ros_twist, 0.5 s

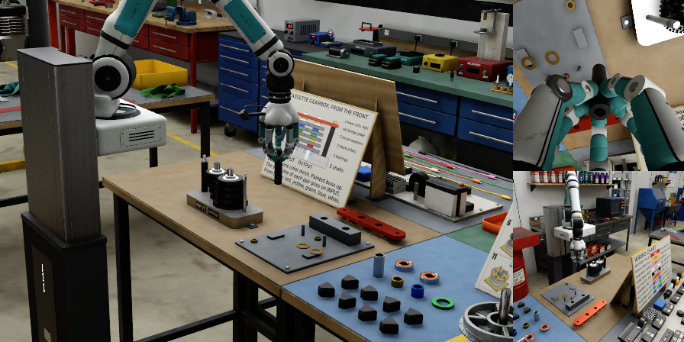R 424 -253 221, 0 -1 -100, 95 31 0, 15, tips 0 -14 146, 15 -5 146, 10 13 146, -9 13 146, -14 -5 146. Base. Camera -803 -1834 817, 56 77 -31, 81 -59 2

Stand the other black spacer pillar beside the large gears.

twist: {linear: {x: -0.052, y: 0.194, z: 0.047}, angular: {x: 0.00, y: 0.00, z: 0.00}}
gripper: {position: 0.001}
thumb: {thumb_x: 0.000, thumb_y: 0.000, thumb_z: 0.000}
index: {index_x: 0.000, index_y: 0.000, index_z: 0.000}
middle: {middle_x: 0.000, middle_y: 0.000, middle_z: 0.000}
ring: {ring_x: 0.000, ring_y: 0.000, ring_z: 0.000}
little: {little_x: 0.000, little_y: 0.000, little_z: 0.000}
cmd_vel: {linear: {x: 0.000, y: 0.000}, angular: {z: 0.000}}
